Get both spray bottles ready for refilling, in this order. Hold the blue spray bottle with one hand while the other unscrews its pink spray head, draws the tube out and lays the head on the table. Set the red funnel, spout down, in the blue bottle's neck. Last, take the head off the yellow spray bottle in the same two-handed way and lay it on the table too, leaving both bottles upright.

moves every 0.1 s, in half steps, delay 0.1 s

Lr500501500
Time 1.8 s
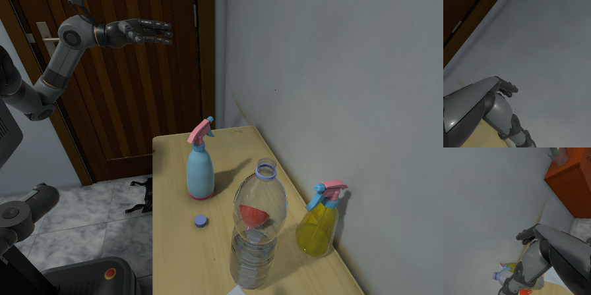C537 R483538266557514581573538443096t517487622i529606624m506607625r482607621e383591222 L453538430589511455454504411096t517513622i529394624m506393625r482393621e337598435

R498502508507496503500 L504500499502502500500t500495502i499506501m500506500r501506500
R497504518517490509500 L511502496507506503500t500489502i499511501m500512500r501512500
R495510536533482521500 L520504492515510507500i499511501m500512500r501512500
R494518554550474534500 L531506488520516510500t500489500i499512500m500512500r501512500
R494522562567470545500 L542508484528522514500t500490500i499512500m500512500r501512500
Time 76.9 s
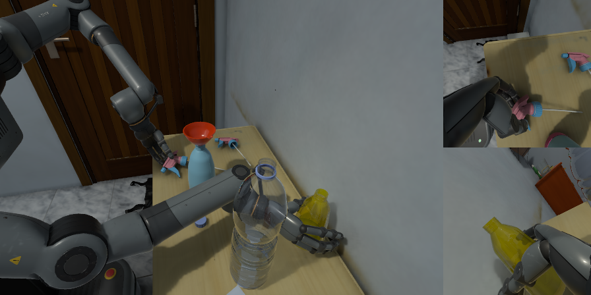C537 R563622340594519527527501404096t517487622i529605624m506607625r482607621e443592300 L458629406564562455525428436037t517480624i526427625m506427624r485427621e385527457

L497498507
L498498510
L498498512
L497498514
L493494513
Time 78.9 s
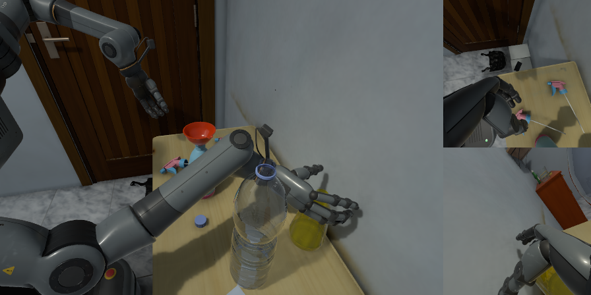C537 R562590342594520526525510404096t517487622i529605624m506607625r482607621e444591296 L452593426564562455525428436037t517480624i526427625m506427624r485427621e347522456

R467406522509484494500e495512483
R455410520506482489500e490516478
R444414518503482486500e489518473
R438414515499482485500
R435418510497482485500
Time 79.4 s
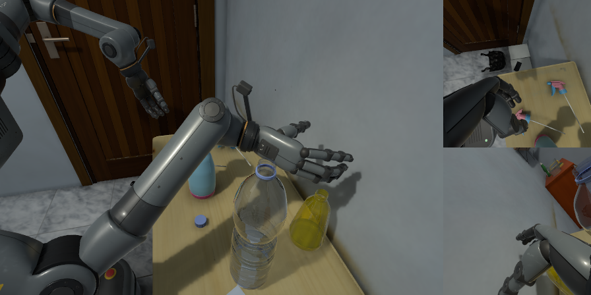C537 R549565348590511542541511409096t517487622i529605624m506607625r482607621e442595290 L452593426564562455525428436037t517480624i526427625m506427624r485427621e347522456

R435420510497482485500
R437426508497484485500
R441432509495486485500
R452446507496488487500
R469464502498492491500
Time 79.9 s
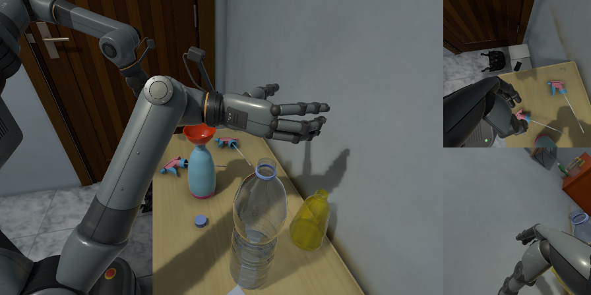C537 R534547350585502553553502415096t517487622i529605624m506607625r482607621e440598285 L452593426564562455525428436037t517480624i526427625m506427624r485427621e347522456

R484480501499494496500
hold
hold
hold
hold
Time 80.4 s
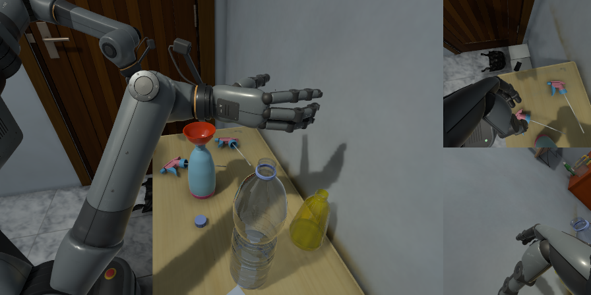C537 R531543351583500556556500417096t517487622i529605624m506607625r482607621e440598283 L452593426564562455525428436037t517480624i526427625m506427624r485427621e347522456

hold
hold
hold
hold
hold
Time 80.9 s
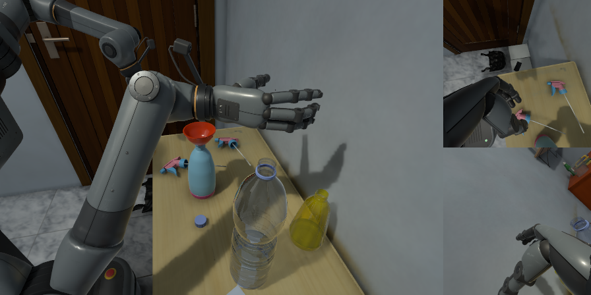C537 R531543351583500556556500417096t517487622i529605624m506607625r482607621e440598283 L452593426564562455525428436037t517480624i526427625m506427624r485427621e347522456

done
